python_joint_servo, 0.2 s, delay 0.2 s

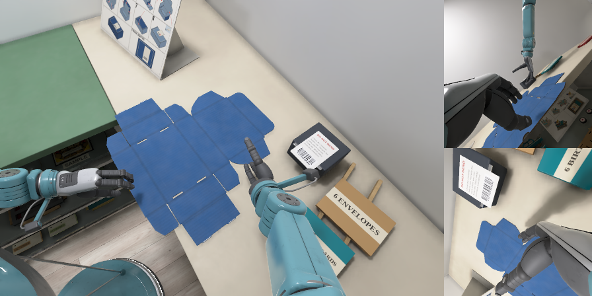R joints 111 29 -148 79 -144 -15 57, 647 -148 111, 52 85 -10, 8 -16 -98, 96, tips 15 -12 123, 21 106 124, 4 106 125. L joints 5 41 -48 130 -26 -29 52, 386 53 57, 50 -39 -77, -62 46 -64, 42, tips 15 -18 125, 21 -75 126, 4 -75 125. Torso joints 287. Base. Camera 371 -274 644, 40 31 -86, 64 -76 2
right.servo_j([1.937, 0.514, -2.579, 1.386, -2.507, -0.264, 0.987])
right.gripper.move(0.096)
right.move_thumb(0.015, -0.012, 0.123)
right.move_index(0.021, 0.106, 0.124)
right.move_middle(0.004, 0.106, 0.125)
left.servo_j([0.095, 0.715, -0.845, 2.273, -0.452, -0.500, 0.900])
left.gripper.move(0.042)
left.move_thumb(0.015, -0.018, 0.125)
left.move_index(0.021, -0.075, 0.126)
left.move_middle(0.004, -0.075, 0.125)
torso.move(0.287)
base.move(0.000, 0.000, 0.000)

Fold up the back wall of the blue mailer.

right.servo_j([1.923, 0.516, -2.575, 1.349, -2.585, -0.323, 1.128])
left.servo_j([0.096, 0.725, -0.856, 2.262, -0.453, -0.459, 0.895])
left.move_thumb(0.015, -0.019, 0.125)
left.move_middle(0.004, -0.076, 0.125)
